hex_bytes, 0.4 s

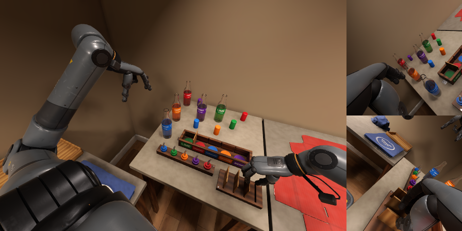R 295 501 224, -6 100 2, -91 -6 41, 16, tips 16 31 123, 25 63 125, 6 63 124, -13 40 66. L -145 274 471, 0 100 0, -61 0 -79, 96, tips 17 13 122, 29 -106 123, 6 -107 125, -13 -40 67. Base. Head 38 40. Camera 601, 0 64 77, 100 0 0

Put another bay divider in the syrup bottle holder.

7F57EF968800800800D65800800800800800800800800800800800800800800800800800800000800800800800800800800800800800800800800800800800800
